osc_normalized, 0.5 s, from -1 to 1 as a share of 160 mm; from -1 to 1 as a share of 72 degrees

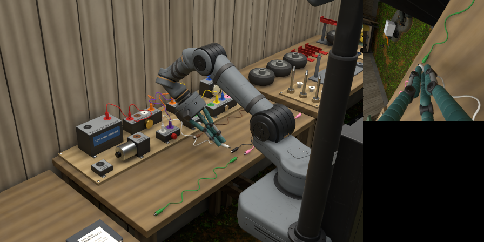R 465 -128 69, -66 -26 -70, 4 93 -37, 8. Base. Camera -398 932 937, 61 -61 -50, -70 -71 1

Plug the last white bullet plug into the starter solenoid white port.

[0.521, 0.060, 0.594, 0.124, -0.415, -0.047, 1.00, 0.000, 0.000, 0.000]
